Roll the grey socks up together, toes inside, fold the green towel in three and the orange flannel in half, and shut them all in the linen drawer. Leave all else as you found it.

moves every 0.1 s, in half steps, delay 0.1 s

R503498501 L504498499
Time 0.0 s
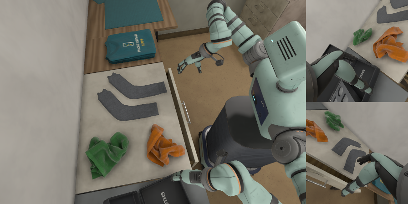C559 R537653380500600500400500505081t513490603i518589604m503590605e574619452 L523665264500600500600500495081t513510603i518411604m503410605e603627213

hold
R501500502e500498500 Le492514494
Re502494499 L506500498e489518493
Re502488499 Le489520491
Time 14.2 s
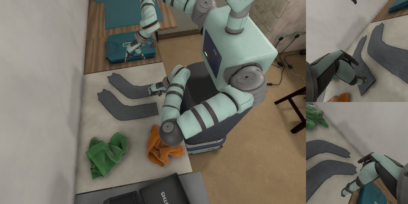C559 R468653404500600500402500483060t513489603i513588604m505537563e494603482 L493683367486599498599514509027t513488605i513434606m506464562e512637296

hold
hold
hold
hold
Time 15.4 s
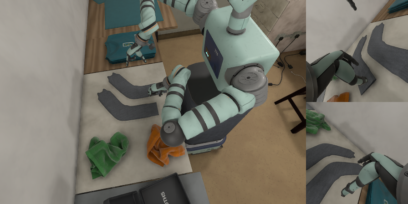C559 R470656398510599488401509488060t513489603i513588604m505537563e493604481 L493683367486599498598514509027t513488605i513434606m506464562e512637296

R522518445458524461500e491524492
R525514433451532453500e490524488
R525512427446540442500e489530487
R521502420443548432500e489532487
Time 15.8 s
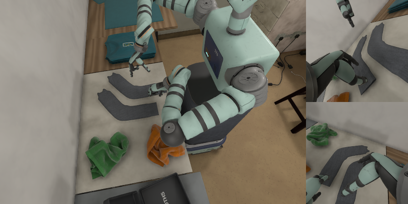C559 R476660384534581452408539501060t513489603i513588604m505537563e491609479 L493683367486599498598515509027t513488605i513434606m506464562e512637296

R513492416439556421500e489538485
R499480416435566409500e490542482
R481472422434574399500e491546484
R460468433434580391500e493548483
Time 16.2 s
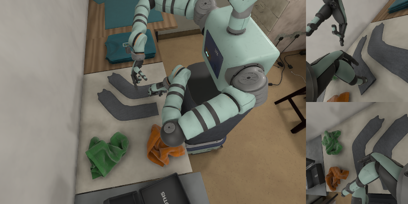C559 R477656364535523409453588504060t513489603i513588604m505537563e489616475 L493683367486599498598515509027t513488605i513434606m506464562e512637296

R432470446433584381500e494550481
R403462459430586371500e494544475
R377452470425586364500e491536465
R361452485421584364500e489526457
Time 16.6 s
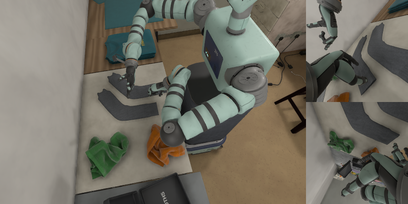C559 R456646353465470411533585459060t513489603i513588604m505537563e487625471 L493683367486599498598515509027t513488605i513434606m506464562e512637296

R353466505417584365500e490524455
R356484523410582367500e491520452
R368508540407582372500e492516450
R388528550406582383500e493514452
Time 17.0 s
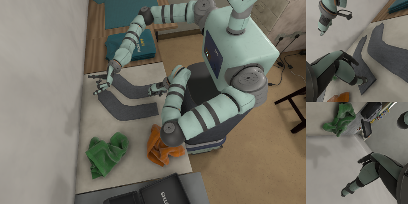C559 R422643357405504468532493406060t513489603i513588604m505537563e485630461 L493683367486599498598514509027t513488605i513434606m506464562e512637296

R409548556407584393500e495514451
R432562557408586403500e497514451
R456568554414586414500e499512452
R478574551423584422500e500510454
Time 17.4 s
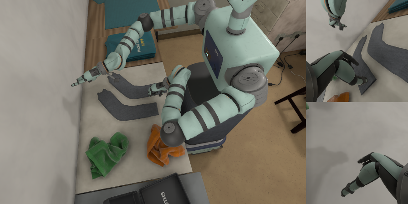C559 R404657370426567499446440441060t513489603i513588604m505537563e484632451 L493683367486599498598515509027t513488605i513434606m506464562e512637296

R499574544432582431500e501508456
R514570538443580440500e501506458
R525564532454574447500e502506460
R533554525463568455500e503504463
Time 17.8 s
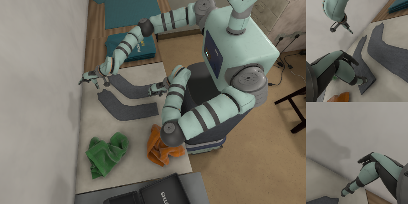C559 R405675379465593491407467514060t513489603i513588604m505537563e484635443 L493683367486599498598514509027t513488605i513434606m506464562e512637296

R535544518471560463500e504504465
R536536514480550469500e503504470
R533526511485542473500e502502474
R528518508490532480500e502500479
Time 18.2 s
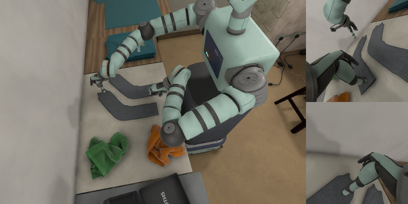C559 R413685382486597482417499556060t513489603i513588604m505537563e484636437 L493683366486599498598514509027t513488605i513434606m506464562e512637296

R520512504494522487500
R513504502498512492500
R509500501499506496500
hold
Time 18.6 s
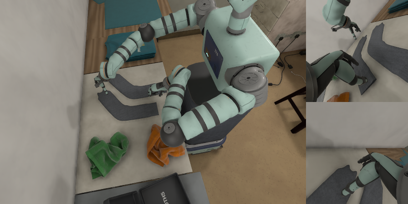C559 R416688383492597479427508568060t513489603i513588604m505537563e485636434 L493683366486599498598514509027t513488605i513434606m506464562e512637296

R503496501
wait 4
R505492503
hold
hold
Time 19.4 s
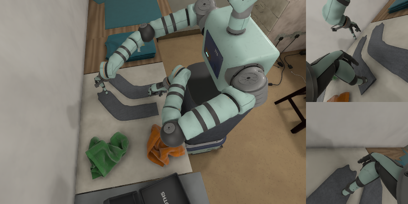C559 R416687383492597479427509568060t513489603i513588604m505537563e485636435 L493683366486599499598514509027t513488605i513434606m506464562e512637296

hold
Rt500505501i500494501 L506502492499502498500
Rt500511501i500489501 L511506482501502496500
Rt500512501i500488501 L512510473501502496500
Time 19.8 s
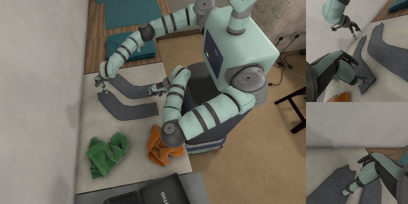C559 R416687383492597479427509568059t513490604i513586605m505537563e485636435 L494684366486599498599514509027t513488605i513434606m506464562e512637295

Rt500513500i500492499 L513512469501504496500
Rt500512500i500492499 L514512472500504494500
Rt500501500i500501500 L512508479
Rt500506500i500494500m500500499 L507504489499502498500
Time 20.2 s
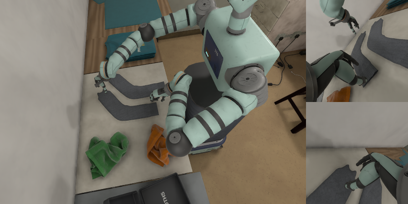C559 R417687383492597479427509568037t513505604i513573605m505537563e485636435 L496687359490600499599510507027t513488605i513434606m506464562e517638288

Rt500501500i500498500m500500499
Rt500503500m500500499
Rt500503500i500497500m500500501
R504496501500498500500t500504500i500496500m500500501 L503496501
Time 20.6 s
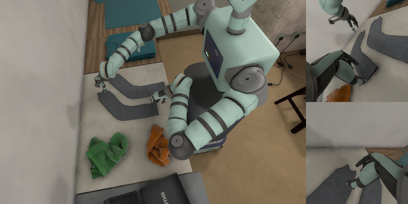C559 R416687383492597479427509568032t513509605i513569606m505537562e485636435 L497687358491600499599509506027t513488605i513434606m506464562e518638286

Rt500501500i500498500
Rt500503500i500497500
R503498501t500501500i499500500
hold
Ri500501500
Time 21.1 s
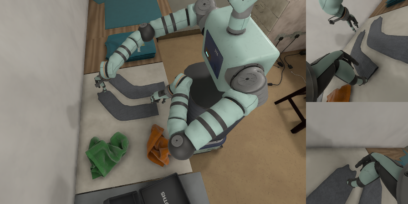C559 R417687383492597479427509568026t513512605i513566606m505537563e485636435 L497687358491600499599509506027t513488605i513434606m506464562e518638286

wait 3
R501504504 L498504501
R498512507 L494514500
R493524511 L487526498
R490534514500502500500 L482534497
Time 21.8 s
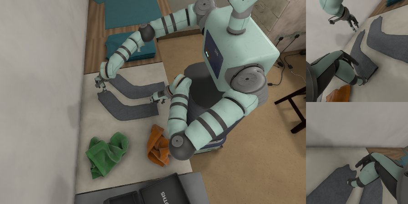C559 R416689383492597479427509567027t513512605i513567606m505537563e485637435 L496689358491600499599509506027t513488605i513434606m506464562e519639286

R492542513 L484540497
R493544513 L487544498500502500500
R497538509 L491536499
R501530504 L498526501e503508501
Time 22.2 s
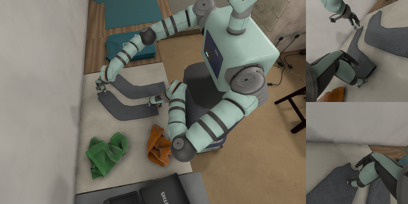C559 R414699386492597479427509568027t513512605i513567606m505537563e486641432 L492699357491600499599509505027t513488605i513434606m506464562e521643285

R503518503 L501518502e499504503
R504518501i500501500 L502514499
Lt501501500
Lt501503500
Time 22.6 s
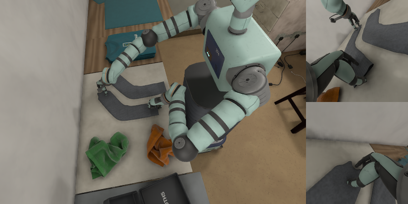C559 R413702387491597480427507568027t513512605i514566605m505537563e487642430 L492702357491600500600509505025t512486604i513434606m506464562e521644285

Ri498500500
Lt501504501
Rt500501500 Lt501503501
Ri499500501 L498512501
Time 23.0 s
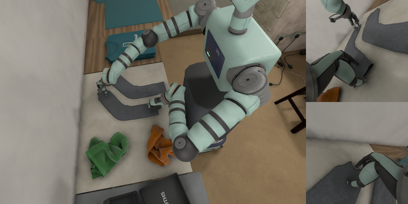C559 R413702387490598480427506568026t513512605i513566604m505537563e487642430 L492702357492600500600508505025t512487604i513434606m506464562e521644285

Rt500502500i499498501 Lt501500501i500502500
Rt500503500i500498501m500500499 L497512499t501497500i500506499m500500499
R504514501t500508499i500493500m500500498 L496510499t501492499i500510498m500500497
R506514498t500512498i500488499m500500497 Lt501487498i501513497
R505512496t500509498i500489499m500500497 Lt501489499i501508498m500500497
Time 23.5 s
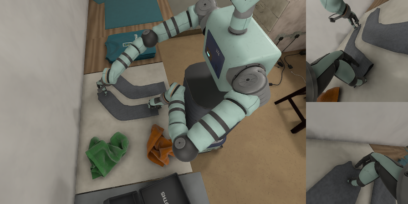C559 R413702387490598480427506568022t513517604i514566605m505537561e487642430 L492702357493600500600507505022t512487604i513441605m506463561e521644285

Rt500509498i500486498m500500497 L493508498t502486499i501507499m500500497
R507510496t500504500i500490499m500500497 L493506498t502486498i501506499
R506508494t501506499i501488498 Lm500500497
R507504496t501506499i501490499m500500497 L497504499t501490498i500505499
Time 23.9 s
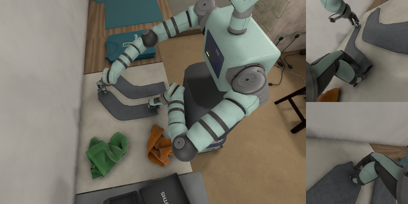C559 R413702387491598480427507568008t513526603i513557604m505537558e487642430 L491702357492600499600508505006t513475602i514450603m506463557e521644285

R507504496t501507498i501491498 L497500499t501493499i500504499m500500497
R508500498i500494499m500500498 L498498501t500495500i500504500
R508498498t500505499i500496499m500500498 Lt500496500i500504500m500500498
R506496498i500496500 L500498500t500496499i500504499m500499498
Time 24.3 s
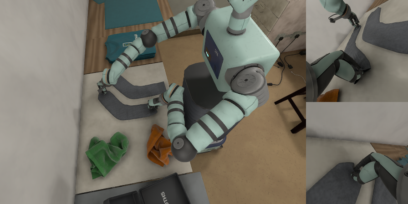C559 R414703386492598479427508568000t514533601i514547602m505537555e487643431 L490703357491600499600509505000t514468602i514454602m506463554e521644285

Rt499504500m500501498 L498498501t500494499i500505499
R504494499t499502500i500497500 L498496501
Rt499500501i500500501 Li501505499
R504496501t499499501i500501501 Lt501492498i501507498
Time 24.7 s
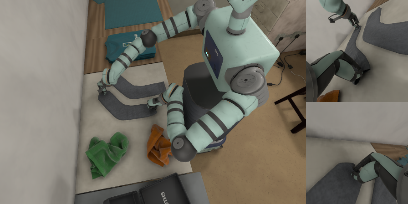C559 R415702385492597479427509568000t514533602i514546603m505538553e487643431 L489702357491600499600509505000t513468602i514455603m506463553e521644285

Ri500500501m500500501
R504496501t500501501i500499500
Rt500501500i500498499m500500502 L501498502t501491497i502508497
Rt500502500i500498499
Ri500498499
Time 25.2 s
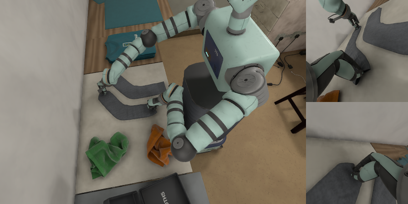C559 R415702385492597479427509568000t513533603i514547604m505538554e487642431 L489702357491600499599509505000t514467603i515455604m506462553e521644285

hold
hold
R505488503 L503488501
R505476503 L503476501
R503460503 L503462503
